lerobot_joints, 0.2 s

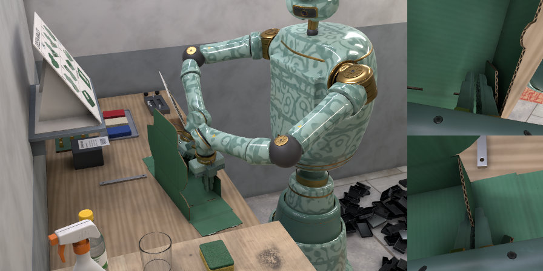R joints 88 32 -122 103 46 -63 116, 529 -149 23, 59 6 -81, 10 -100 0, 3. L joints 71 17 -86 83 103 -96 9, 455 32 32, -9 -11 -99, -99 -6 10, 6. Torso joints 350. Base. Camera 982 1261 917, -34 -82 -46, -92 39 -2
{"right_j1.pos": 88.2, "right_j2.pos": 32.1, "right_j3.pos": -122.0, "right_j4.pos": 103.0, "right_j5.pos": 45.5, "right_j6.pos": -63.1, "right_j7.pos": 115.7, "right_grip.pos": 2, "left_j1.pos": 71.1, "left_j2.pos": 17.0, "left_j3.pos": -86.0, "left_j4.pos": 83.1, "left_j5.pos": 103.2, "left_j6.pos": -96.2, "left_j7.pos": 8.5, "left_grip.pos": 5, "t1.pos": 350.2, "forward.pos": 0.0, "left.pos": 0.0, "turn_left.pos": 0.0}

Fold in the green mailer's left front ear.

{"right_j1.pos": 86.4, "right_j2.pos": 31.9, "right_j3.pos": -121.9, "right_j4.pos": 102.1, "right_j5.pos": 42.4, "right_j6.pos": -62.7, "right_j7.pos": 117.3, "right_grip.pos": 4, "left_j1.pos": 71.2, "left_j2.pos": 16.8, "left_j3.pos": -86.0, "left_j4.pos": 82.6, "left_j5.pos": 103.3, "left_j6.pos": -96.2, "left_j7.pos": 8.3, "left_grip.pos": 7, "t1.pos": 349.5, "forward.pos": 0.0, "left.pos": 0.0, "turn_left.pos": 0.0}
